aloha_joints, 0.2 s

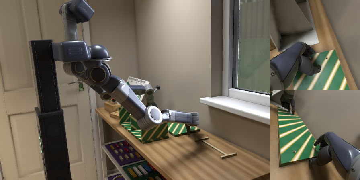R joints 22 46 -50 35 107 -44 -84, 662 -92 790, 24 41 -88, 60 65 47, 30, tips 12 14 124, 15 74 125, 6 44 74, -10 40 66, -21 39 60. L joints 19 52 -46 40 10 -69 121, 685 293 785, 44 -27 -86, 6 -94 33, 28, tips 15 -19 124, 16 -82 125, 6 -44 74, -10 -40 66, -21 -39 60. Torso joints 590. Base. Camera -253 -1188 1330, 45 87 -20, 88 -47 -6
[0.327, 0.913, -0.811, 0.690, 0.176, -1.198, 2.111, 0.29, 0.015, -0.019, 0.124, 0.016, -0.082, 0.125, 0.006, -0.044, 0.074, -0.010, -0.040, 0.066, -0.021, -0.039, 0.060, 0.383, 0.802, -0.875, 0.617, 1.876, -0.766, -1.468, 0.31, 0.012, 0.014, 0.124, 0.015, 0.074, 0.125, 0.006, 0.044, 0.074, -0.010, 0.040, 0.066, -0.021, 0.039, 0.060, 0.590, 0.000, 0.000, 0.000]

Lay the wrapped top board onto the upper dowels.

[0.325, 0.911, -0.806, 0.692, 0.189, -1.203, 2.106, 0.14, 0.015, -0.019, 0.124, 0.015, -0.069, 0.124, 0.006, -0.043, 0.075, -0.010, -0.041, 0.066, -0.022, -0.039, 0.059, 0.376, 0.791, -0.868, 0.619, 1.883, -0.759, -1.483, 0.15, 0.018, 0.022, 0.125, 0.015, 0.074, 0.125, 0.006, 0.043, 0.074, -0.010, 0.040, 0.067, -0.021, 0.039, 0.059, 0.589, 0.000, 0.000, 0.000]
